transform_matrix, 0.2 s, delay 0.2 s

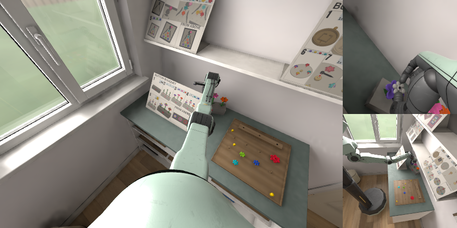R 850 -260 946, -7 2 -100, 95 -31 -7, 13, tips 22 33 129, 24 78 131, 8 53 80, -13 50 71. Base. Camera 107 -1 1618, 64 0 -77, 0 -100 0
matrix: 0.306 0.950 -0.067 0.850 0.952 -0.306 0.015 -0.260 -0.006 -0.069 -0.998 0.946; gripper: 0.013; thumb: 0.022 0.033 0.129; index: 0.024 0.078 0.131; middle: 0.008 0.053 0.080; ring: -0.013 0.050 0.071
base: 0.000 0.000 0.000

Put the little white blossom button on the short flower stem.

matrix: 0.306 0.950 -0.067 0.851 0.952 -0.306 0.015 -0.261 -0.006 -0.069 -0.998 0.940; gripper: 0.010; thumb: 0.022 0.034 0.128; index: 0.024 0.074 0.130; middle: 0.008 0.053 0.081
